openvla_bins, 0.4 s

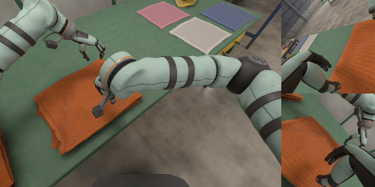R -107 10 446, 0 55 84, -68 -62 40, 39, tips 13 14 104, 18 65 105, 3 66 106. L -188 -148 554, 0 56 83, -96 23 -16, 39, tips 13 -13 105, 18 -65 106, 4 -65 105. Base. Head 0 45. Camera 1292, 0 -55 -83

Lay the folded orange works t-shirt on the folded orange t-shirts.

143 120 133 127 159 176 123 128 128 128 128 128 128 128 128 128 129 124 132 129 118 111 125 128 128 128 128 128 128 128 128 128 128 128 128 128 128
